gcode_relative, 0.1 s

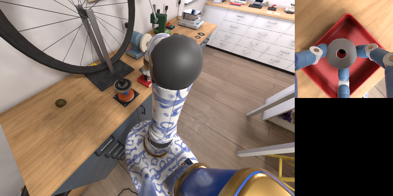R 449 -201 50, 40 -20 -89, -79 -57 -23, 36, tips 0 -34 146, 24 12 146, -16 9 145. Base. Camera -1 111 554, 47 -32 -83, -57 -82 0

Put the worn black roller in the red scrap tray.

G91 G1 X0.0 Y0.0 Z0.0 A0.0 B0.0 C0.0 S21.1
M100 (thumb) 0.0 -5.5 2.0
M100 (index) 4.8 5.0 3.0
M100 (middle) -2.5 2.0 1.1
